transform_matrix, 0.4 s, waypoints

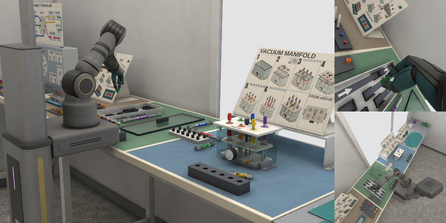R 462 356 141, 1 1 -100, 94 35 1, 2, tips 13 27 104, 13 47 106, 5 37 55. Base. Camera -746 -1541 553, 61 76 -23, 78 -63 0
matrix: -0.354 0.935 0.006 0.462 0.935 0.354 0.008 0.356 0.005 0.008 -1.000 0.141; gripper: 0.002; thumb: 0.013 0.027 0.104; index: 0.013 0.047 0.106; middle: 0.005 0.037 0.055
base: 0.000 0.000 0.000

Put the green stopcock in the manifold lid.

matrix: -0.131 0.991 0.002 0.515 0.991 0.131 0.004 0.197 0.004 0.003 -1.000 0.159; gripper: 0.000; thumb: 0.014 0.034 0.102; index: 0.015 0.039 0.103
